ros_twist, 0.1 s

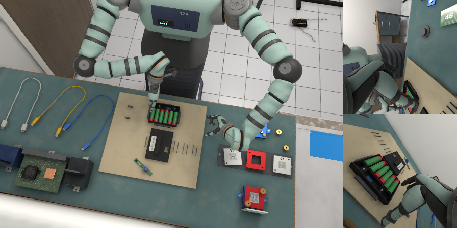R 350 -50 62, 0 -14 -99, 100 0 0, 61, tips 13 -11 103, 13 90 103, 5 37 63. L 438 205 98, 5 -67 -74, 100 -1 7, 50, tips 12 3 105, 12 -82 105, 6 -37 62. Base. Camera 842 96 1200, -36 -4 -93, -17 99 2

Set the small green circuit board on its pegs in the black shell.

right_twist: {linear: {x: 0.015, y: 0.002, z: 0.014}, angular: {x: -0.08, y: -0.06, z: 0.04}}
right_gripper: {position: 0.059}
right_thumb: {thumb_x: -0.004, thumb_y: 0.025, thumb_z: 0.004}
right_index: {index_x: 0.000, index_y: -0.054, index_z: 0.009}
right_middle: {middle_x: 0.000, middle_y: 0.000, middle_z: 0.000}
left_twist: {linear: {x: 0.000, y: 0.000, z: 0.000}, angular: {x: 0.00, y: 0.00, z: 0.00}}
left_gripper: {position: 0.050}
left_thumb: {thumb_x: 0.000, thumb_y: 0.000, thumb_z: 0.000}
left_index: {index_x: 0.000, index_y: 0.000, index_z: 0.000}
left_middle: {middle_x: 0.000, middle_y: 0.000, middle_z: 0.000}
cmd_vel: {linear: {x: 0.000, y: 0.000}, angular: {z: 0.00}}
